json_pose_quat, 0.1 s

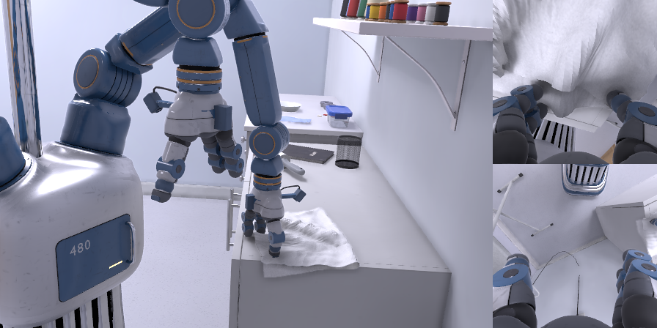R 490 -80 1120, 0 0 -100, 0 100 0, 115, tips 0 -72 116, 15 70 117, -15 70 117. L 407 261 872, 0 0 -100, 82 -57 0, 80, tips 0 53 116, 15 -49 117, -15 -50 117. Camera 891 -589 1336, -51 81 -29, 84 55 5
{"right": {"position": [0.490, -0.080, 1.120], "rotation": [0.000, 0.000, -1.000, 0.000], "gripper": 0.115, "thumb": [0.000, -0.072, 0.116], "index": [0.015, 0.070, 0.117], "middle": [-0.015, 0.070, 0.117]}, "left": {"position": [0.407, 0.261, 0.872], "rotation": [0.001, 0.885, 0.466, 0.002], "gripper": 0.080, "thumb": [0.000, 0.053, 0.116], "index": [0.015, -0.049, 0.117], "middle": [-0.015, -0.050, 0.117]}}

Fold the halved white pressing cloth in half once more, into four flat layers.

{"left": {"position": [0.405, 0.264, 0.870], "rotation": [0.002, 0.887, 0.462, 0.002], "gripper": 0.094, "thumb": [0.000, 0.060, 0.115], "index": [0.015, -0.059, 0.117], "middle": [-0.015, -0.057, 0.117]}}
